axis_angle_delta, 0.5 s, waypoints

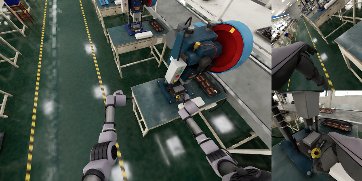R 462 -515 88, 52 25 -81, 32 -94 -8, 18, tips 15 24 108, 23 68 109, 5 45 63, -12 43 56, -28 40 51. L 621 -43 99, 0 0 -100, -100 0 0, 96, tips 15 12 123, 26 -105 124, 5 -106 125, -16 -106 122, -40 -102 103. Camera 222 -23 923, 46 -17 -87, -35 -94 0

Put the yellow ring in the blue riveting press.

right position: 1.7 -5.4 -0.4; rotation: 0.02 -0.06 -1.00 8.7; gripper: 0.3; thumb: 0.2 0.9 -0.3; index: -0.1 -0.9 -0.3; middle: 0.0 0.0 0.0; ring: 0.0 0.0 0.0; little: 0.0 0.0 0.0
